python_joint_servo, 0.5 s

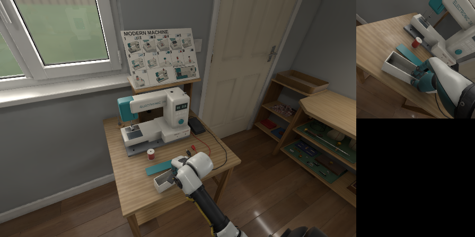R joints 0 17 117 12 -75 9, 438 -296 768, 1 0 -100, 100 -2 1, 0, tips 16 40 124, 26 52 126, 6 53 125, -10 40 59, -21 40 54. Torso joints 302. Base. Head -33 34. Camera 99 -52 1415, 66 -45 -61, -54 -84 4
arm.servo_j([-0.008, 0.297, 2.046, 0.215, -1.302, 0.160])
arm.gripper.move(0.000)
arm.move_thumb(0.016, 0.040, 0.124)
arm.move_index(0.026, 0.052, 0.126)
arm.move_middle(0.006, 0.053, 0.125)
arm.move_ring(-0.010, 0.040, 0.059)
arm.move_little(-0.021, 0.040, 0.054)
torso.move(0.302)
base.move(0.000, 0.000, 0.000)
head.move(-0.574, 0.593)

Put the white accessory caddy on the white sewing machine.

arm.servo_j([0.194, 0.185, 2.004, 0.118, -1.407, 0.156])
arm.move_thumb(0.019, 0.067, 0.112)
arm.move_index(0.020, 0.038, 0.119)
arm.move_middle(0.005, 0.041, 0.118)
arm.move_ring(-0.011, 0.042, 0.056)
arm.move_little(-0.022, 0.042, 0.051)
head.move(-0.572, 0.593)
